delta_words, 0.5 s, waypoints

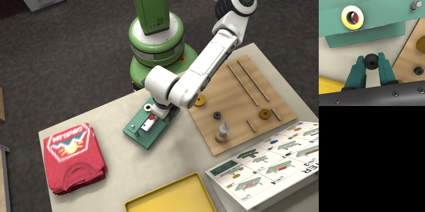R -45 738 330, 0 100 0, 60 -1 80, 27. Base. Camera 1660, -9 89 45, 99 10 0

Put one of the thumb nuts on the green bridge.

R left 75 up 35 near 25 ccw 21 close 10 B500500500
